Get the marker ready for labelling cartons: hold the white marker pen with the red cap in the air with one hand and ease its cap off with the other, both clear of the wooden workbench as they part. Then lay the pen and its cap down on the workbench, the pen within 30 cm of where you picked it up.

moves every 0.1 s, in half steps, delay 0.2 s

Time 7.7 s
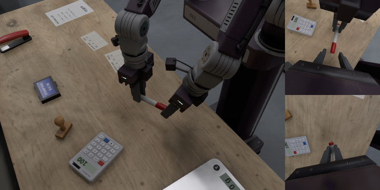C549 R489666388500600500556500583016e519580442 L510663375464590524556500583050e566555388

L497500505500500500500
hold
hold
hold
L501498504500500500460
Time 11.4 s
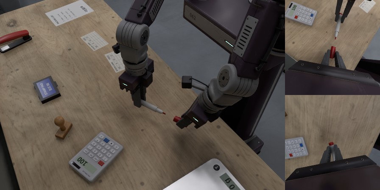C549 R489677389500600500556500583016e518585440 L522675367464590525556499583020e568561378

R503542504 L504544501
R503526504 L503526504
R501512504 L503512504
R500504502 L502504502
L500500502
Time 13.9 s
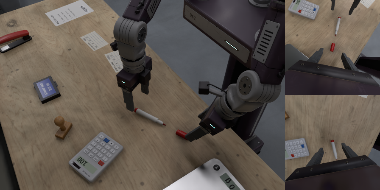C549 R487666390500600500556500583083e518580443 L532665360463590524555501583083e577555380

R493482506 L507478496
hold
R501498504
hold
hold
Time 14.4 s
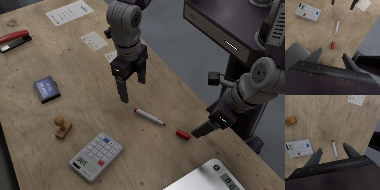C549 R485661391500600500556500583083e517578444 L534659359463590524555500583083e580552382

hold
L500498502
hold
hold
hold
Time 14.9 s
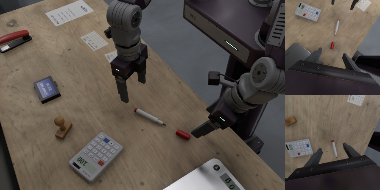C549 R485661391500600500556500583083e517578444 L534659359464590524555500583083e580552382

hold
hold
hold
hold
hold
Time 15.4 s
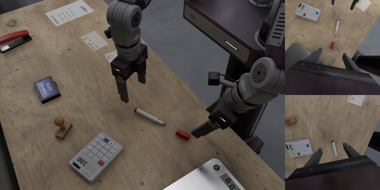C549 R485661391500600500556500583083e517578444 L534659359464590524555500583083e580552382

done
